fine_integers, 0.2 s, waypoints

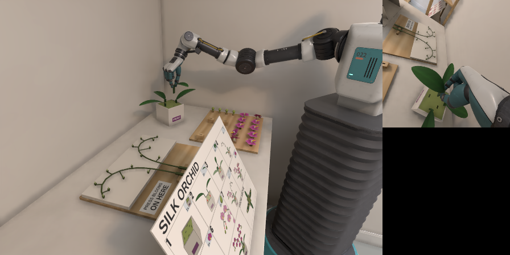R 495 -639 1014, 0 0 -100, 97 25 0, 1, tips 15 35 124, 16 56 126, 6 45 63, -10 43 56, -22 42 51. Base. Camera 969 340 1333, -45 -76 -46, -86 51 2
49531,-63926,101431,-19254,-24800,46,102,1500,3467,12385,1592,5621,12585,637,4517,6266,-991,4309,5621,-2184,4157,5114,0,0,0

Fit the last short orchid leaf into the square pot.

49385,-63893,97983,-19278,-24812,26,85,1666,4839,11910,1856,4110,11973,634,4515,6251,-1002,4332,5612,-2115,4062,5187,0,1,-1
